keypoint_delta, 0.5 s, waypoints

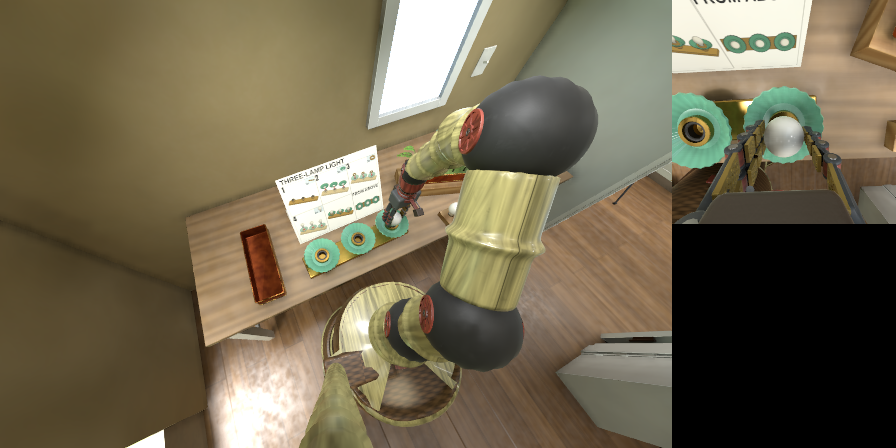R 234 776 447, 0 100 1, 90 -1 43, 56. Base. Camera 901, 0 88 47, 100 0 0

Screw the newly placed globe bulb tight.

R500501500508498569491500427
